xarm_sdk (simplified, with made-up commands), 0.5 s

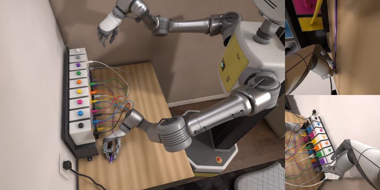R 739 -70 386, 19 -18 -96, 71 71 0, 12, tips 15 31 134, 16 71 136, 7 47 80, -11 43 71. L 696 368 12, -3 84 -54, -100 -3 0, 3, tips 16 -36 134, 17 -64 136, 7 -47 80, -11 -44 71. Base. Camera 568 691 966, -2 -61 -79, -100 -3 4
right.set_servo_cartesian([739.0, -70.2, 386.4, 179.9, 15.3, 134.9])
right.set_gripper_position(99)
right.move_thumb(15.3, 30.7, 133.9)
right.move_index(16.1, 70.9, 135.8)
right.move_middle(6.6, 46.9, 79.9)
right.move_ring(-10.7, 43.4, 70.9)
left.set_servo_cartesian([696.2, 368.4, 12.0, -179.6, 57.0, -87.7])
left.set_gripper_position(26)
left.move_thumb(16.2, -36.4, 134.4)
left.move_index(16.7, -64.4, 136.3)
left.move_middle(6.7, -47.0, 80.1)
left.move_ring(-10.7, -43.6, 71.1)
base.move(0.0, 0.0, 0.0)

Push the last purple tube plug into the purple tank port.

right.set_servo_cartesian([739.4, -69.6, 386.4, 179.8, 15.2, 134.9])
right.set_gripper_position(100)
right.move_thumb(15.2, 30.2, 134.1)
right.move_index(15.9, 70.5, 135.7)
right.move_middle(6.2, 47.1, 79.5)
right.move_ring(-10.7, 43.0, 70.7)
left.set_servo_cartesian([657.3, 344.6, 52.5, -180.2, 57.2, -89.8])
left.set_gripper_position(0)
left.move_thumb(17.2, -51.5, 129.7)
left.move_index(19.2, -47.3, 131.0)
left.move_middle(6.6, -47.0, 76.1)
left.move_ring(-10.8, -43.6, 68.1)
base.move(0.1, 0.0, 0.0)
